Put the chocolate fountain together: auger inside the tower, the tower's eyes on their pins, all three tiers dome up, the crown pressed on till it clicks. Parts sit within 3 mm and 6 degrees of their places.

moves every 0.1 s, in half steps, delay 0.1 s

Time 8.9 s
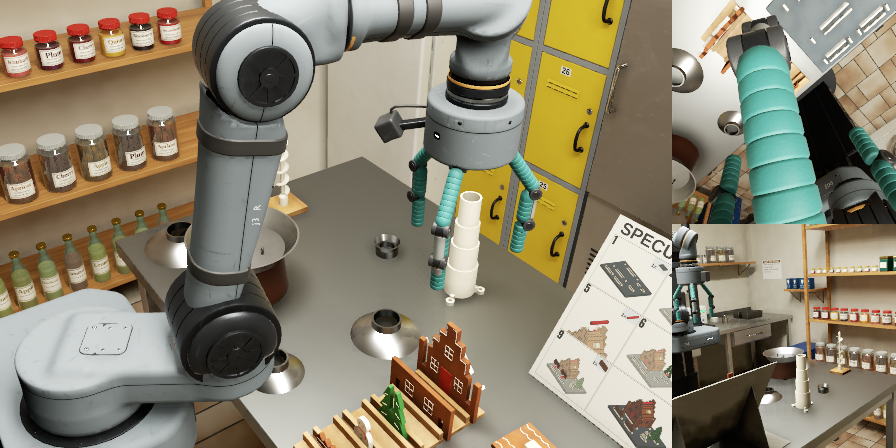C535 R537629416501600500557499418128e482561395

hold
R500496500
R500484500e500484500
R500470500e500468500
R500458500e500460500
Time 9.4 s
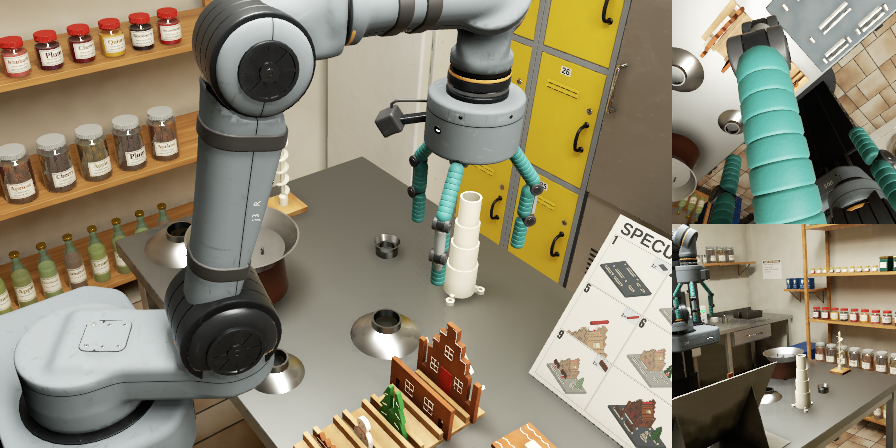C535 R537626416501600500557499418128e482560395

R500448500e501460502
R500452500e500460500
R500460500e500460500
R500460500e500460500
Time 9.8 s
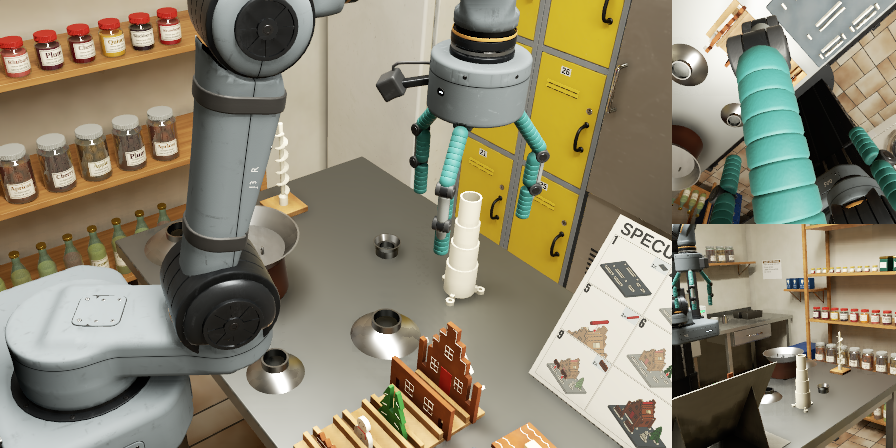C535 R537615416501600500557499418128e482549395

R500460500e500460500
R500460500e500460500
R500462500e500460500
R500462500e500460500
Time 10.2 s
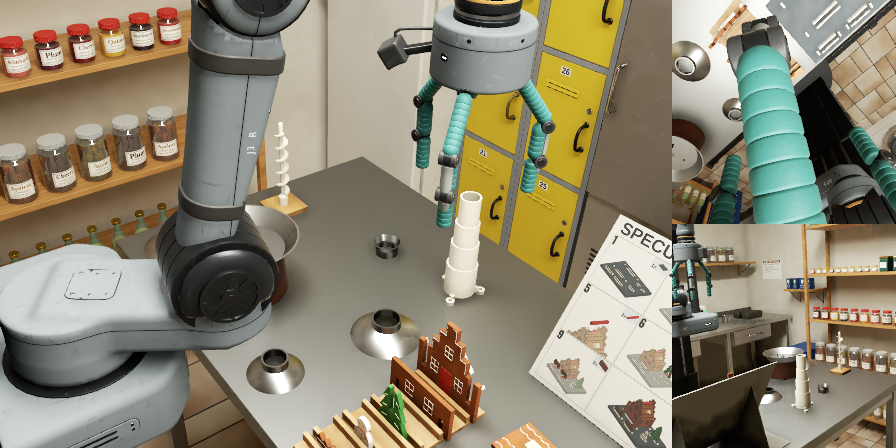C535 R537607416500600500557499418128e482542395

R500464500e500460500
R500472500e499460498
R500486500e499474498
hold
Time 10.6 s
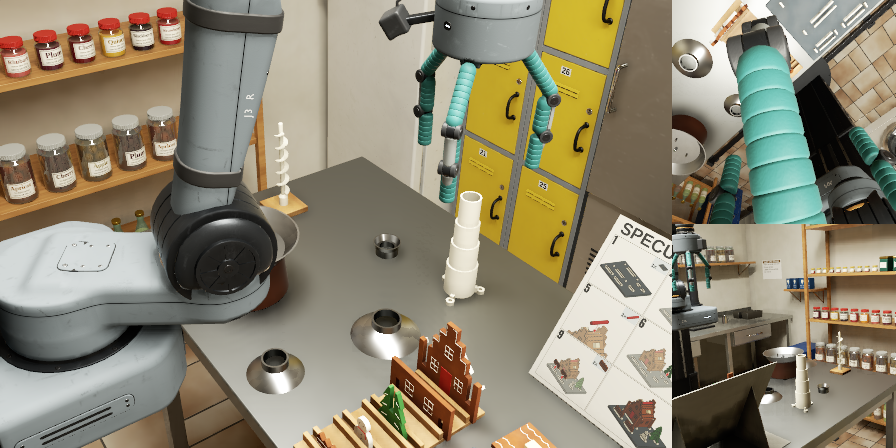C535 R537600416500600499557499418128e482533395

hold
hold
hold
hold
B500505500
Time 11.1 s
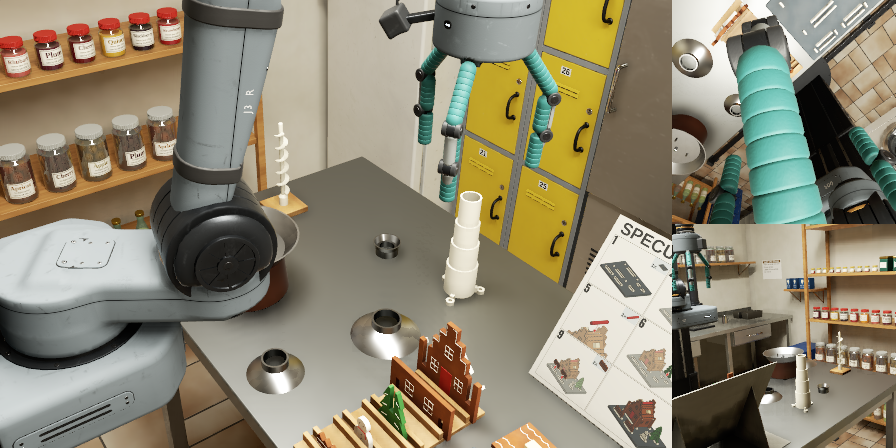C535 R537600416501600500557499418128e482532394

B500515500
B499527500
B499539500
B500549500
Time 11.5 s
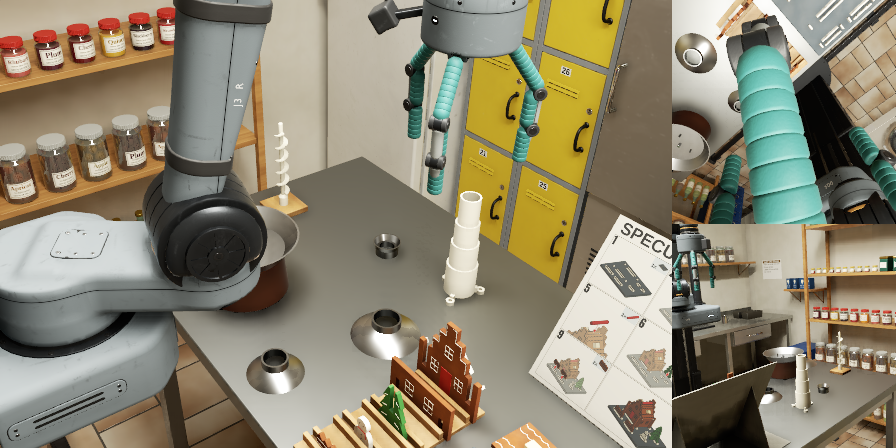C535 R533600422500600500557500418128e479532399

B499556500
B498561500
B499564500
B499563501
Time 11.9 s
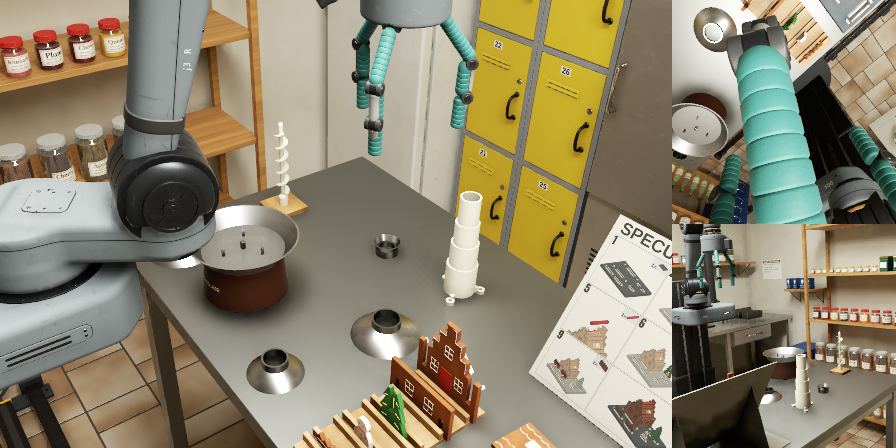C535 R516600446500600500557499418128e461532425

B499560501
B500554500
B499547500
B499538500
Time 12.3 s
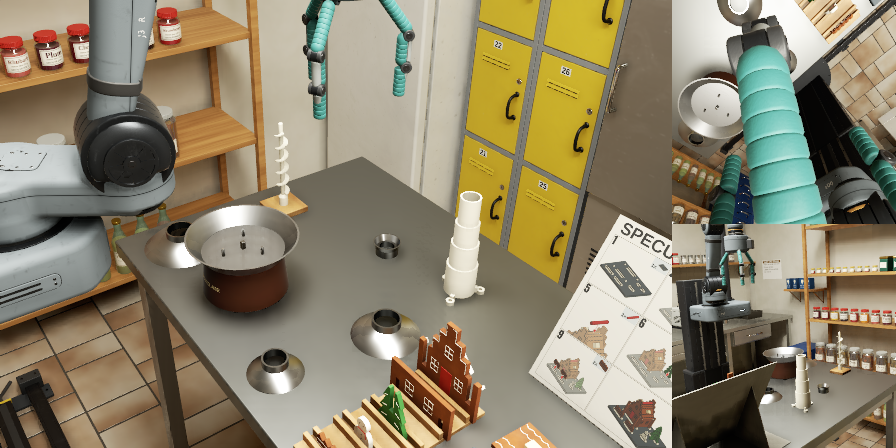C535 R503600465501600499557499418128e450532441

B500527500
B500515500
hold
hold
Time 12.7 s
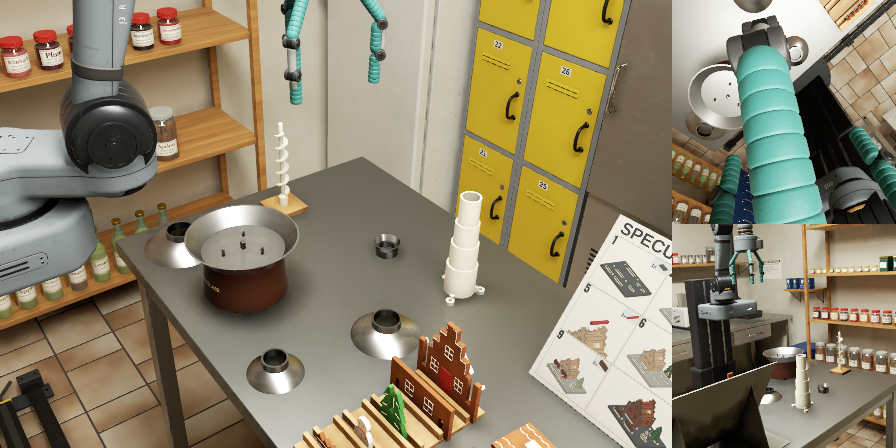C535 R497600474501600499557499418128e442532451

hold
hold
hold
hold
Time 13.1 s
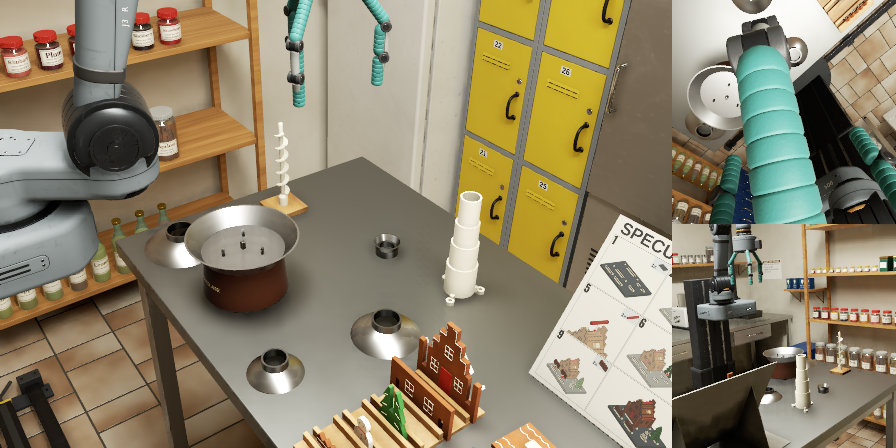C535 R497600472500600500557499418128e442532451

hold
hold
R494508525500500500496
R488518554500500500488
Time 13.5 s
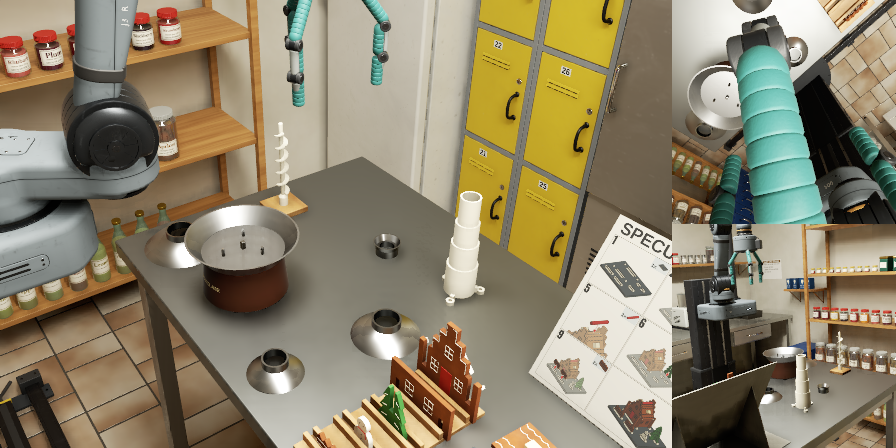C535 R497600473501600500557499418128e442532451

R484528580
R482532594500500500484
R479534598
R478536596500500500492
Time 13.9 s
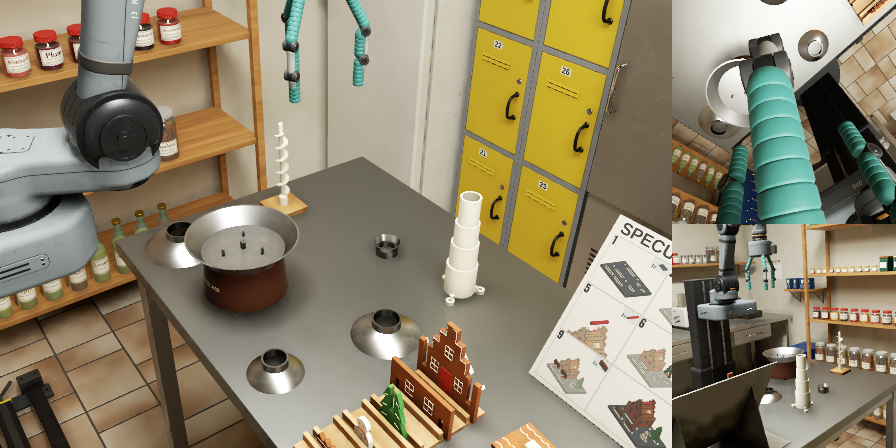C535 R493607494500600499557499418108e443533462

R477536599
R480536600502500499488
R482538599
R481538597502500499488
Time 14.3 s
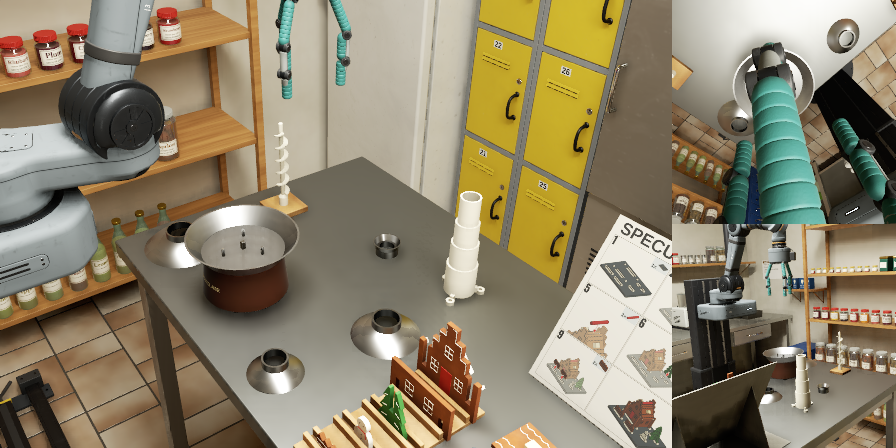C535 R489616516500600499557499418093e446536476

R480538595
R480540595502500499489
R481542597
R481542597504498498489
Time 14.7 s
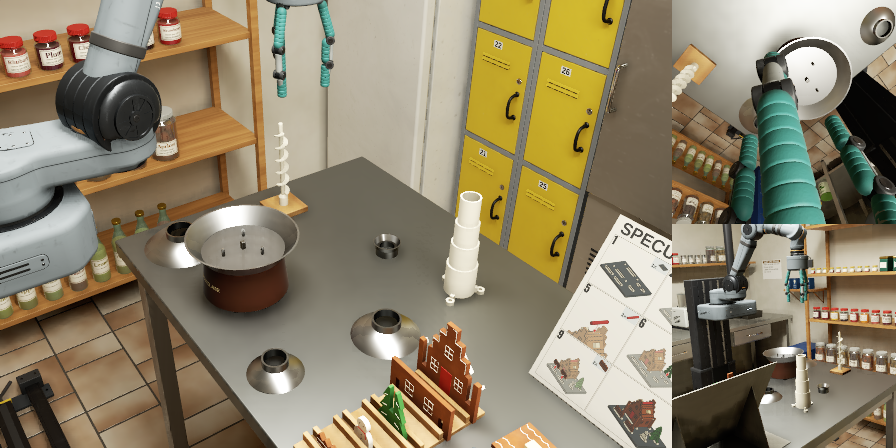C535 R485624534500600498557499418079e447539488

R483544596
R482546594502500499488
R484548593
R484550593504500498488
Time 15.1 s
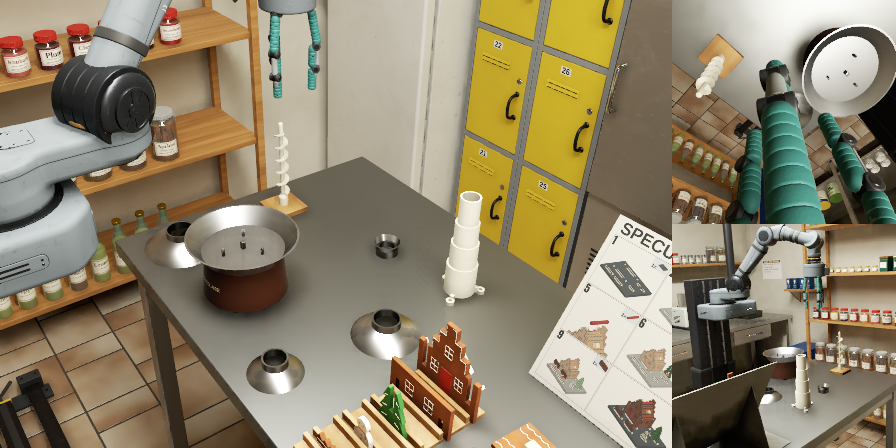C535 R480634555500600498557499418064e448547505

R485554591
R486558588504500498489
R487564581
R489568571502500499493
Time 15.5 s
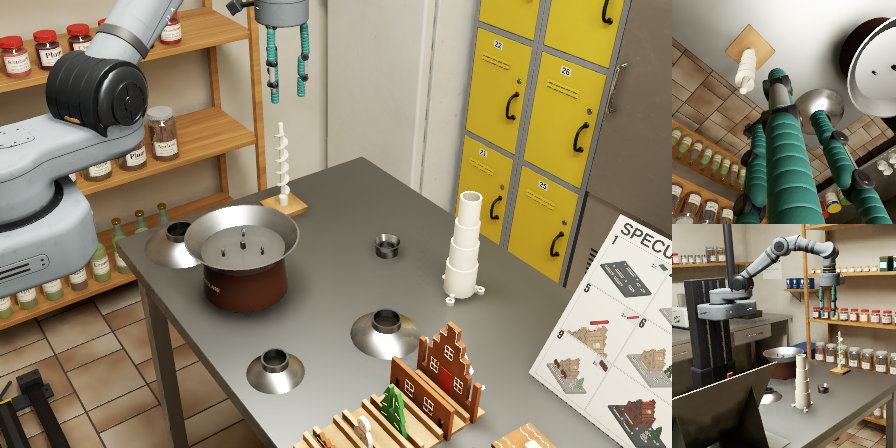C535 R476646574500600499557499418049e448560522

R494562549
R499548527
R502524510
hold
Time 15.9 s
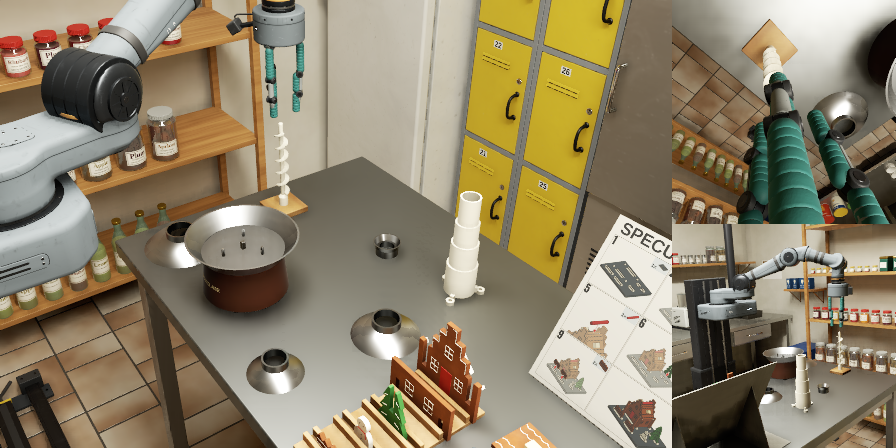C535 R474659584500600499557499418045e447573532

hold
hold
R498516505500500500497
R496530511500500500491
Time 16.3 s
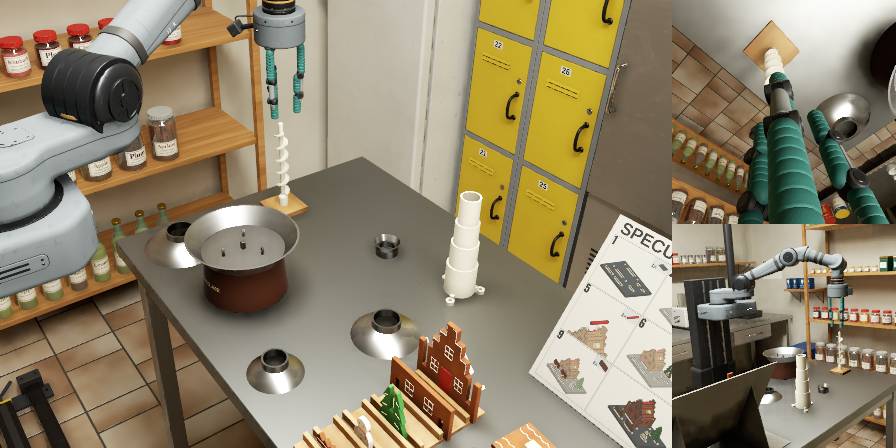C535 R475659584500600500557500418045e448573532

R495532509
R499526503502500499491
R500524500
R502522499500500500492
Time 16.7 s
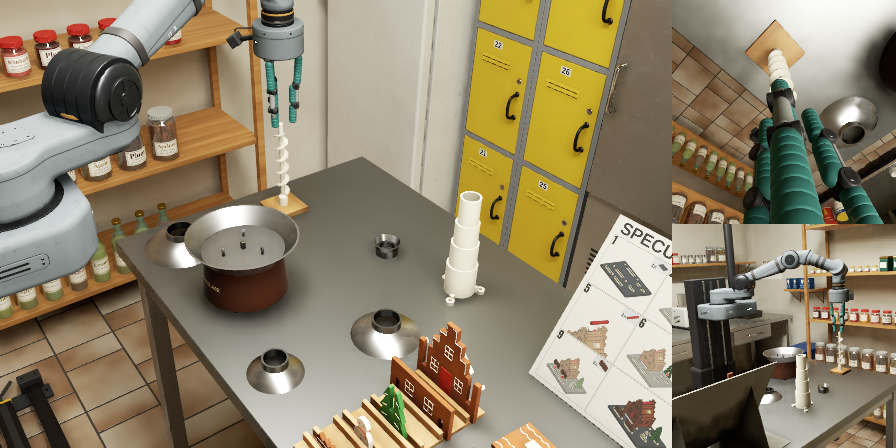C535 R474666585500600500557500418030e448576534

R500520500
R499520503500500500474
R500514500
R500506500
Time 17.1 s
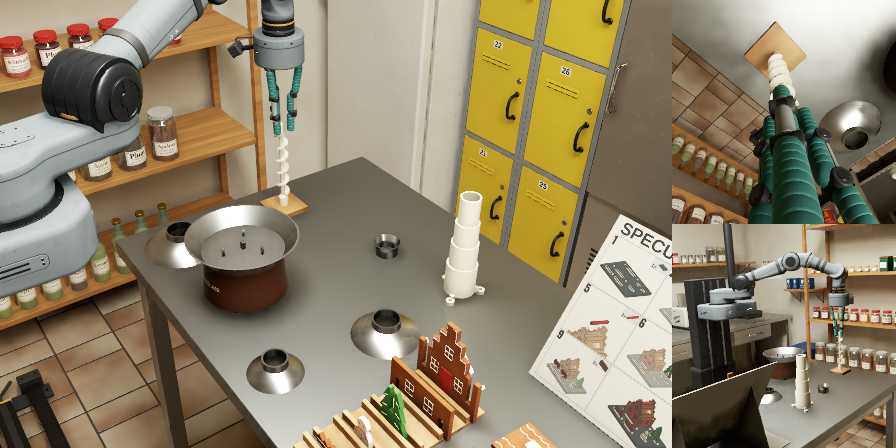C535 R474670585500600500557500418014e448579535

hold
hold
R500500500
hold
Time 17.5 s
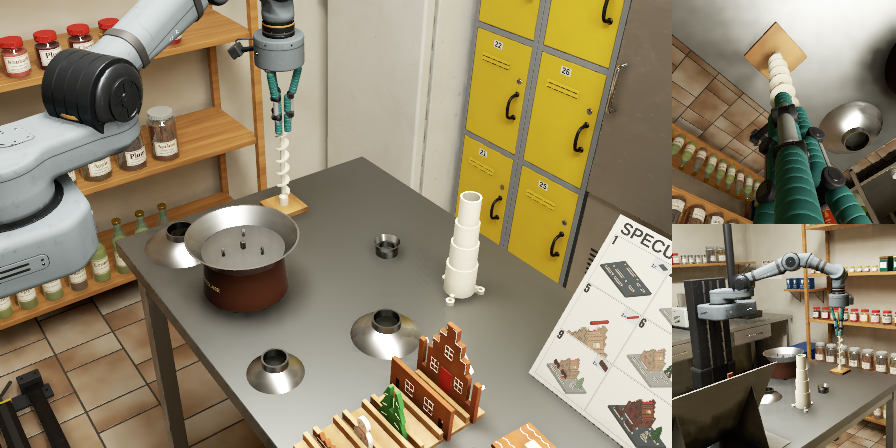C535 R474670585500600500557500418008e448579535

R500496500
R500480500
R499458498
R498440492
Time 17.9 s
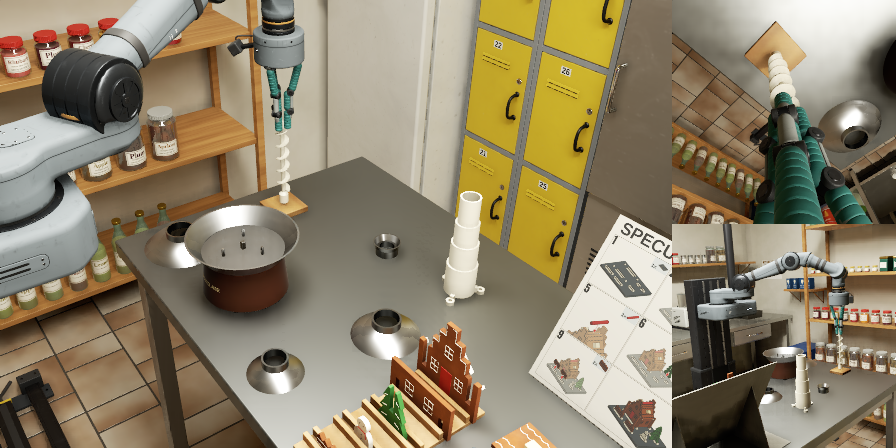C535 R474668585500600500557500418008e448578534

R496430482
R491424462
R487422444
R484428423
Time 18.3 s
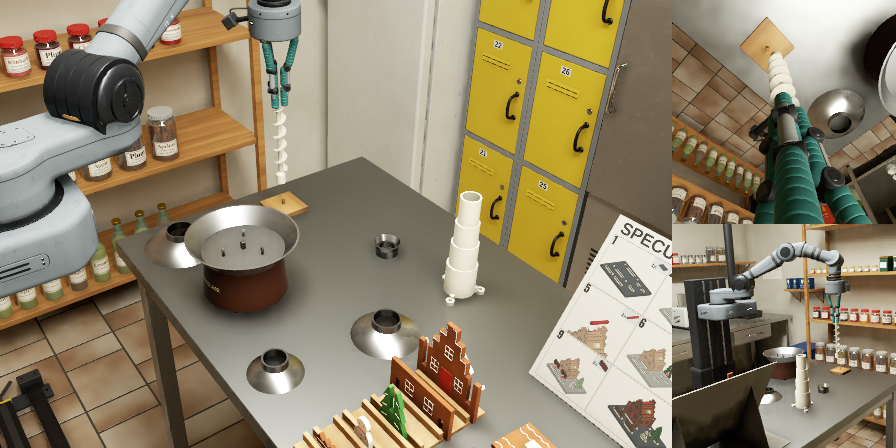C535 R473650578501600501557500418008e446562526

R481440412499502503500
R480454405
R479464402496502502500e489442415
R478470400
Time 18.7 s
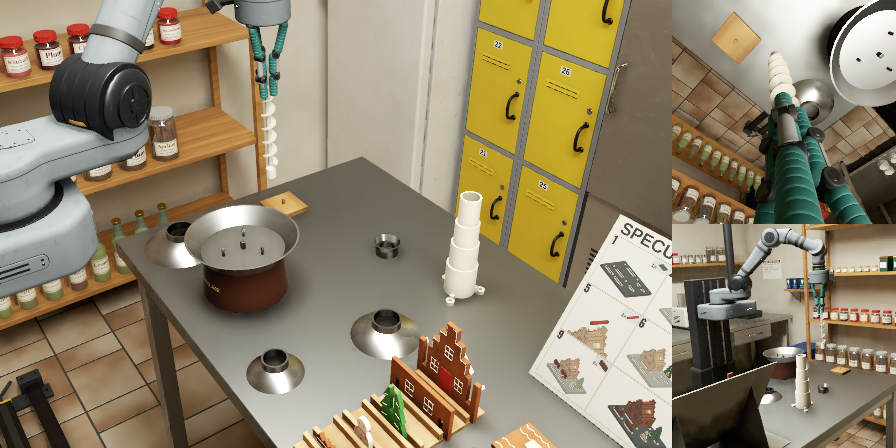C535 R468639558501600502556501417008e442546507

R479476397
R478484396
R478490396
R478496396496502502500
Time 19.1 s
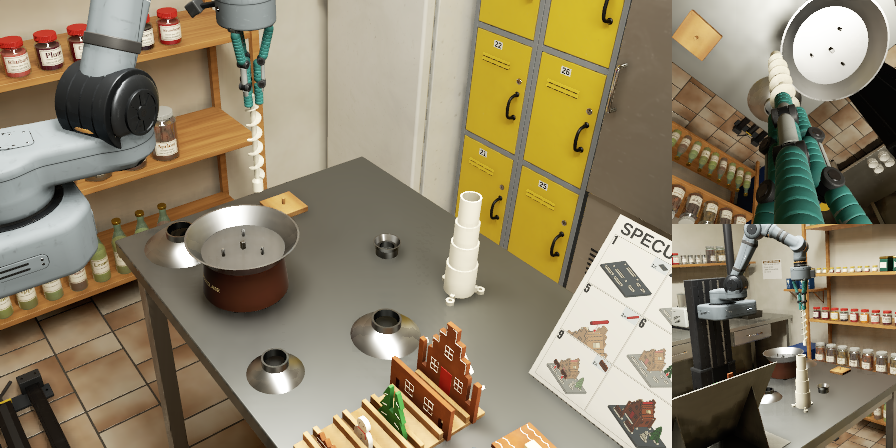C535 R464635539501600501556500417008e439538492

R477502398
R480512410
R484520428
R491530456
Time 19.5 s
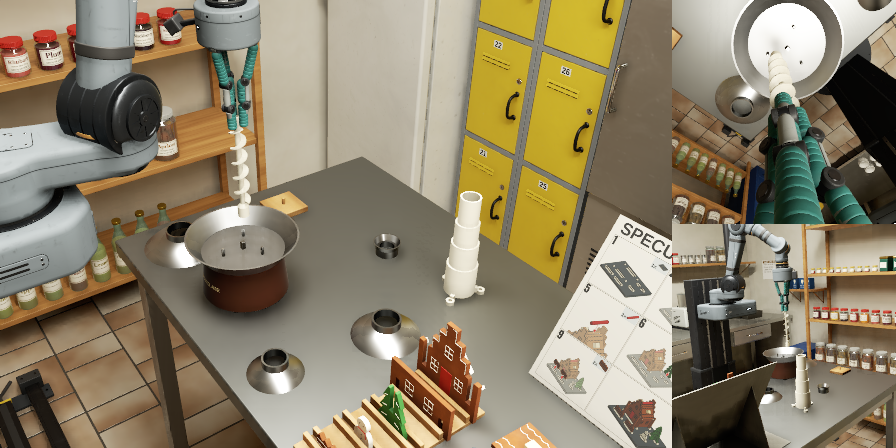C535 R459637516501600501556500417008e434532471

R496534482
R500524496
R500510500
hold
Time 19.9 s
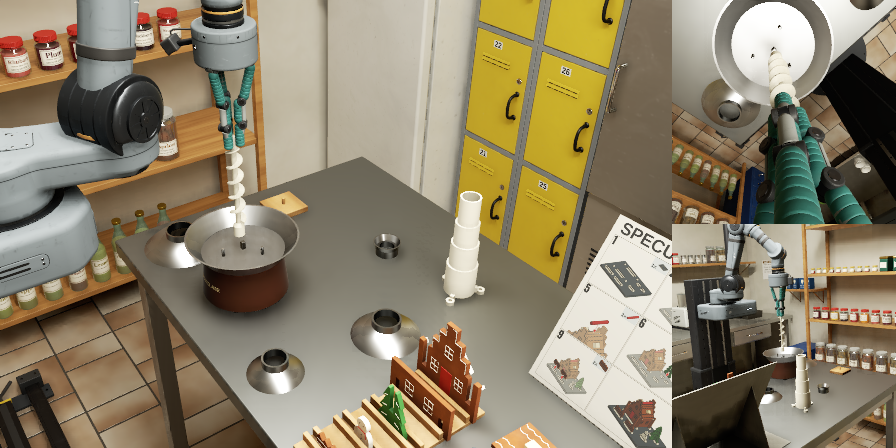C535 R459642514500600500556500417008e435533472

hold
hold
hold
R505506502500498500500
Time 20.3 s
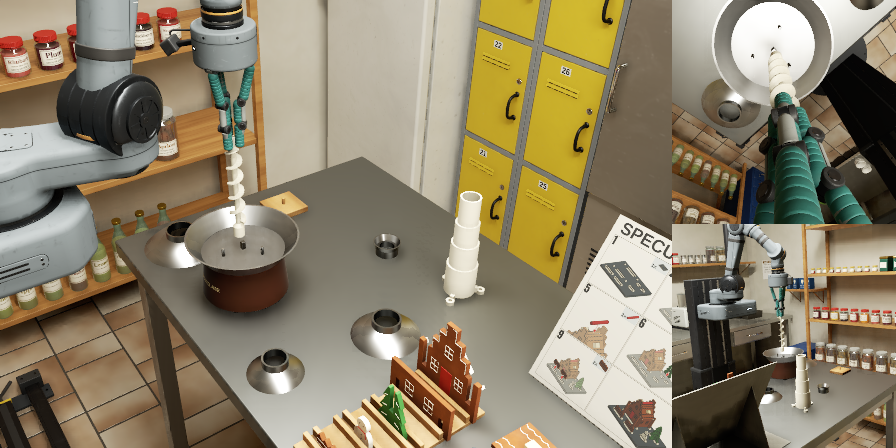C535 R459642514500600500556500417008e435533472

R510510502
R507514501500498500500
R503514501
R500514500
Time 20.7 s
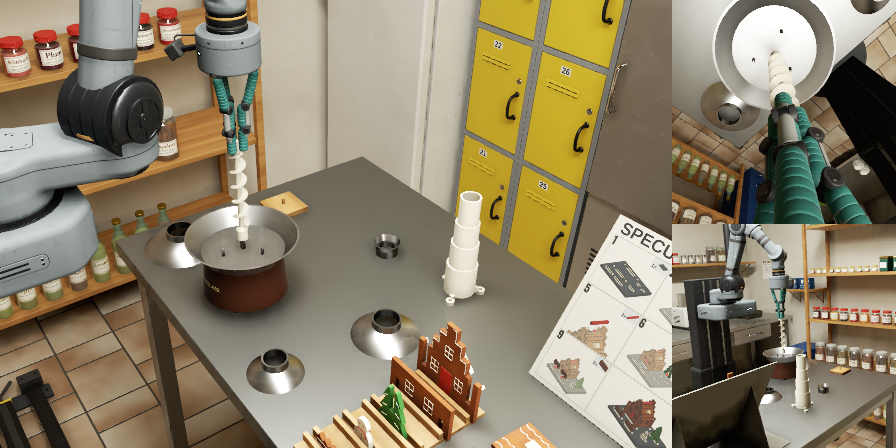C535 R460644514500600500557500418008e436533474

R500516500
R500516500
R500514500500494500500
R502514499500464500500
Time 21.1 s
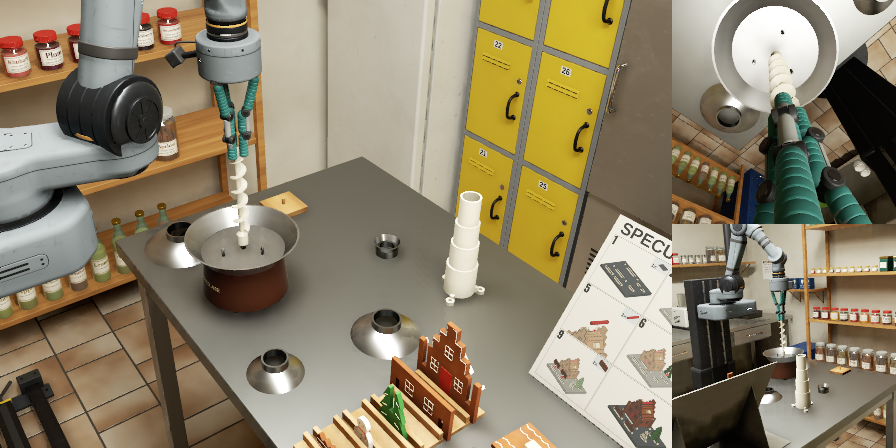C535 R460647514500600500557500418008e438534476

R502514499500436500500
R502512499500450500500
hold
R500514500498496501500
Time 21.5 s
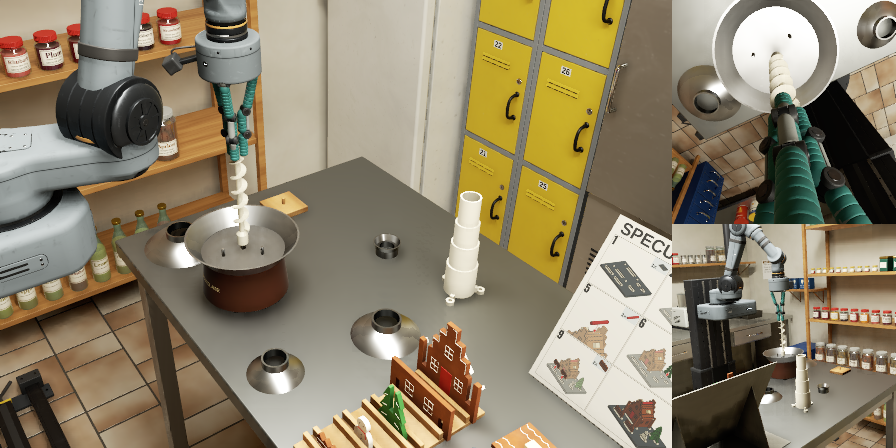C535 R460647514500600501580500440008e438534475

hold
hold
R500500500
R500490500
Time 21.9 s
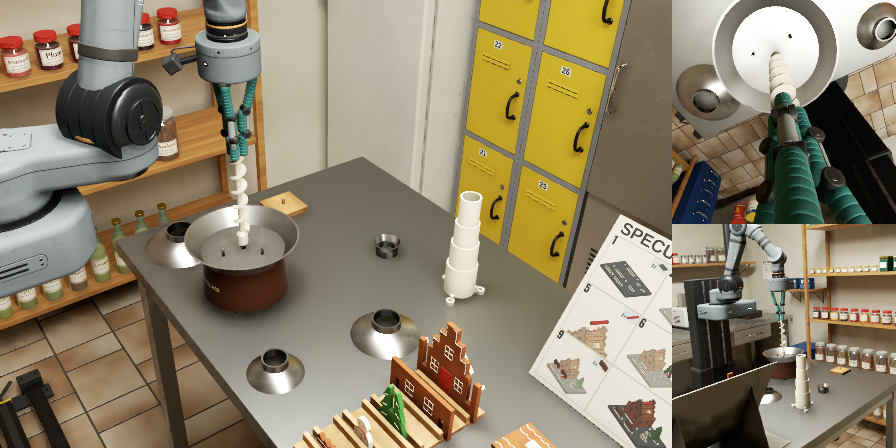C535 R460647514500600500580500440008e438534475

R500488500
hold
hold
hold
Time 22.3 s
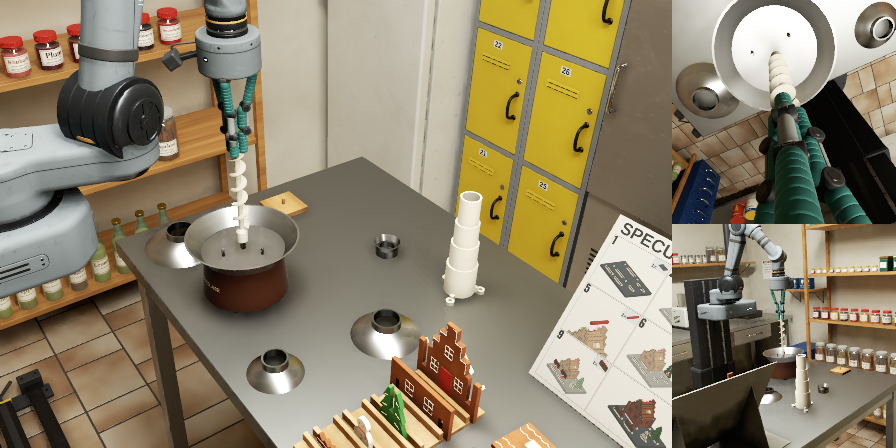C535 R460645514500600500580500441008e437534474

R501500502500512500500
R501500502500526500500
R500500500500530500500
R500500500500530500500
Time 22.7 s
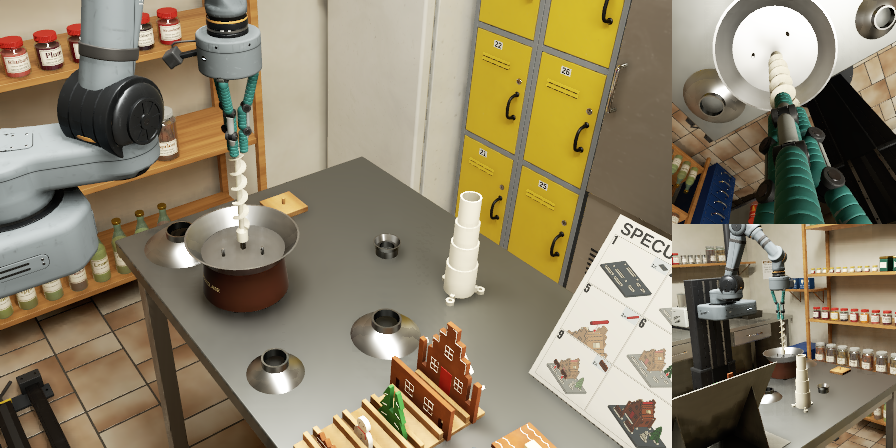C535 R460645514500600500570500429008e437534474

R500500500500530500500
R500500500500532500500
R500500500499532498500
R500498500499530498500
